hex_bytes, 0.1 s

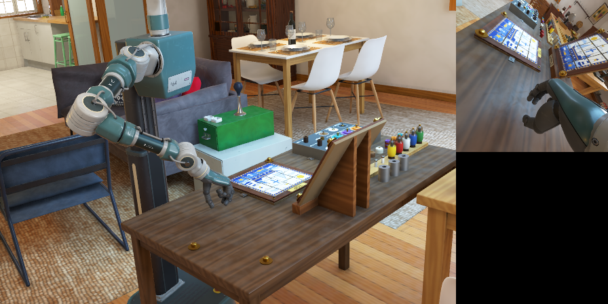R -85 758 1591, 0 100 0, 88 0 48, 31, tips 15 24 124, 24 69 125, 7 70 125, -10 40 66, -22 39 59. Base. Camera 1605, -2 34 94, 100 7 0

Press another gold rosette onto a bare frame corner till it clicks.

73A6E980680A7FC7DAABB800800800800800800800800800800800800800800800800800800
